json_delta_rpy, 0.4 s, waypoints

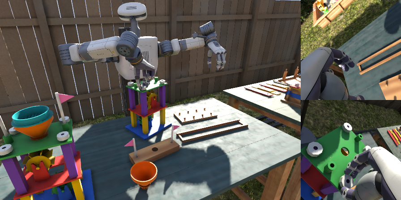R 520 -132 275, 0 0 -100, -57 82 0, 23, tips 15 26 124, 24 64 125, 7 65 125, -10 40 66, -21 39 60. L 479 320 302, 0 0 -100, -100 0 0, 60, tips 15 -9 124, 24 -84 125, 6 -84 125, -10 -40 66, -22 -40 59. Base. Camera 1243 -389 529, -85 34 -40, 39 92 -4

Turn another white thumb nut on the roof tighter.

{"right": {"position": {"x": 0.7, "y": -1.0, "z": -4.6}, "rotation": {"roll": 0.0, "pitch": 0.0, "yaw": -0.1}, "grip": 0.06, "thumb": {"thumb_x": 3.0, "thumb_y": 26.8, "thumb_z": -8.9}, "index": {"index_x": -2.0, "index_y": -11.2, "index_z": -3.9}, "middle": {"middle_x": -1.6, "middle_y": -13.8, "middle_z": -5.4}, "ring": {"ring_x": 0.0, "ring_y": 0.0, "ring_z": -5.1}, "little": {"little_x": 1.0, "little_y": 1.4, "little_z": -4.0}}, "left": {"position": {"x": 0.1, "y": -0.3, "z": 0.0}, "rotation": {"roll": -0.1, "pitch": -0.1, "yaw": 0.1}, "grip": 0.62, "thumb": {"thumb_x": 0.0, "thumb_y": 0.1, "thumb_z": 0.0}, "index": {"index_x": 0.0, "index_y": -0.5, "index_z": 0.0}, "middle": {"middle_x": -0.1, "middle_y": -0.2, "middle_z": 0.1}, "ring": {"ring_x": 0.0, "ring_y": -0.1, "ring_z": -0.8}, "little": {"little_x": 0.1, "little_y": 0.0, "little_z": 0.0}}, "base": {"forward": 0.1, "left": 0.1, "turn_left": 0.0}}
